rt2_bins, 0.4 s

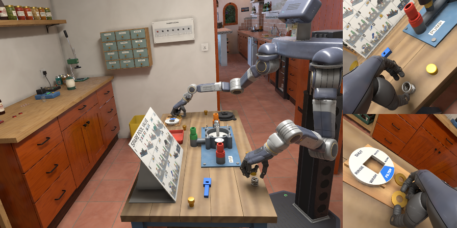R 540 -597 -1, 2 5 -100, 92 -39 0, 19, tips 17 22 107, 17 69 108, 6 44 74, -10 40 66, -22 39 60. L 448 285 44, 1 0 -100, -82 57 -1, 38, tips 15 -21 124, 24 -73 126, 6 -73 126, -10 -40 66, -22 -39 59. Base. Camera 923 1073 659, -18 -92 -34, -97 23 -10

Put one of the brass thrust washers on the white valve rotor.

0 128 128 128 128 128 128 246 128 131 127 129 126 127 128 128 126 128 128 125 129 128 126 128 128 128 128 128 128 155 128 128 128 128 128 128 128 128 128 128 128 128 128 128 128 128 128 128
